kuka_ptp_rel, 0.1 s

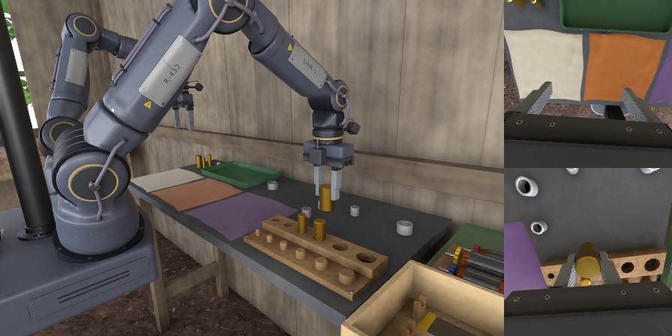R joints 10 36 -2 83 -22 58 0, 523 -331 109, 0 0 -100, 0 -100 0, 35. L joints 4 20 -3 85 -20 73 -1, 478 321 233, 0 0 -100, 0 -100 0, 110. Torso joints 501. Base. Camera -17 -752 359, 58 77 -26, 79 -62 -6

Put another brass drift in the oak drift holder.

R: PTP_REL {A1 1.86, A2 -0.75, A3 -0.15, A4 0.18, A5 0.26, A6 -0.16, A7 -2.19}
R: GRIP(27.8)
